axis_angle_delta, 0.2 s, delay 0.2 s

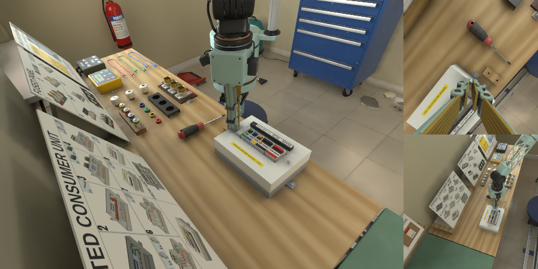R 777 281 92, 1 1 -100, -100 -8 -1, 7. Base. Camera 1275 465 534, -63 -39 -67, -44 89 -10

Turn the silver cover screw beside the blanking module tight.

position: -0.6 0.1 -0.1; rotation: 0.00 0.01 -1.00 38.0; gripper: 0.0
base: 0.0 0.0 0.0
